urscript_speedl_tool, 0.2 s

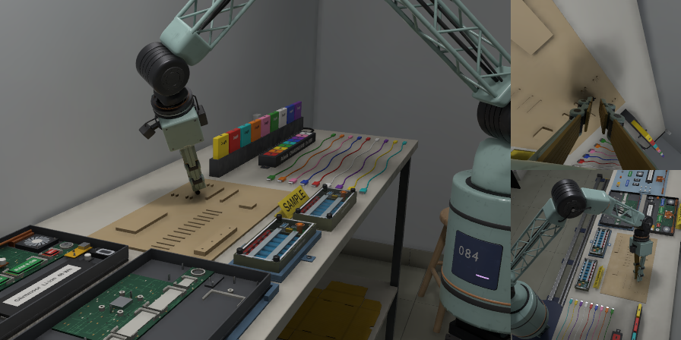R -137 427 1399, 14 84 52, -32 -46 83, 19. Base. Camera 1299, 1 28 96, 100 -2 0

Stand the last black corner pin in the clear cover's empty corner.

speedl(in_tool([-0.003, -0.008, -0.007, -0.66, -0.04, -1.32]), a=5)
rq_move(228)
set_base([0.000, 0.000, 0.00])
